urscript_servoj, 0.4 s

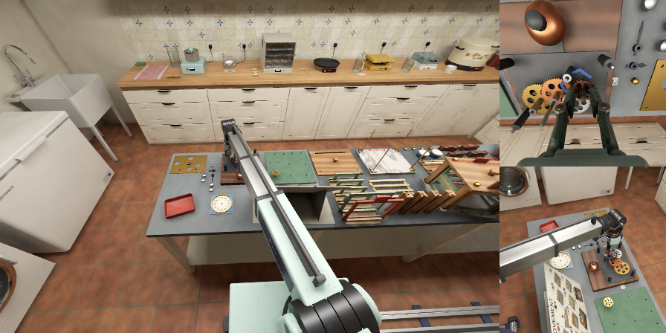R joints -17 85 190 190 0 -85 17, 850 241 95, 0 0 -100, 0 100 0, 26. Torso joints 711. Base. Head -2 48. Camera 34 167 900, 67 -3 -74, -4 -100 0
servoj([-0.2928, 1.4769, 0.190, 0.190, 0.0006, -1.4812, 0.2889])
rq_move(187)
set_torso([0.711])
set_base([0.000, 0.000, 0.0000])
set_head([-0.0430, 0.8313])

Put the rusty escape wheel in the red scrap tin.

servoj([-0.2928, 1.4693, 0.190, 0.190, 0.0007, -1.4727, 0.2889])
rq_move(255)
